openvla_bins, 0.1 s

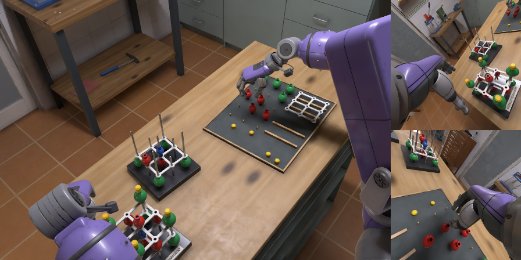R 200 -128 1291, 1 68 73, -99 -9 9, 26, tips 15 26 124, 24 67 125, 6 67 125, -10 40 66. L -231 191 802, 6 68 73, 30 68 -67, 96, tips 15 12 123, 21 -106 124, 4 -106 125, -13 -107 122. Base. Camera 978, -6 -68 -73

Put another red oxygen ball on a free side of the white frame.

131 127 130 128 128 128 68 128 128 128 128 128 128 128 128 128 128 128 128 128 128 128 128 128 128 255 128 128 128 128 128 128 128 128 128 128 128 128 128 128 128
